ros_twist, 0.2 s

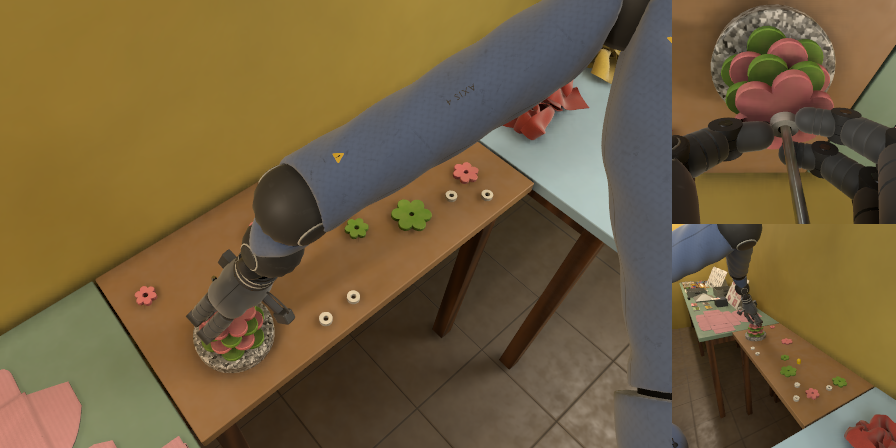R 612 -559 96, 41 -7 -91, 50 85 16, 9, tips 0 -20 159, 15 18 160, -15 7 159. Base. Camera 378 -192 893, 8 -57 -82, -99 -13 0

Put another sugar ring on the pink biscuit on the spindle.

twist: {linear: {x: 0.000, y: 0.000, z: 0.000}, angular: {x: 0.00, y: 0.00, z: 0.00}}
gripper: {position: 0.000}
thumb: {thumb_x: 0.000, thumb_y: 0.000, thumb_z: 0.000}
index: {index_x: 0.000, index_y: 0.000, index_z: 0.000}
middle: {middle_x: 0.000, middle_y: 0.000, middle_z: 0.000}
cmd_vel: {linear: {x: 0.000, y: 0.000}, angular: {z: 0.00}}
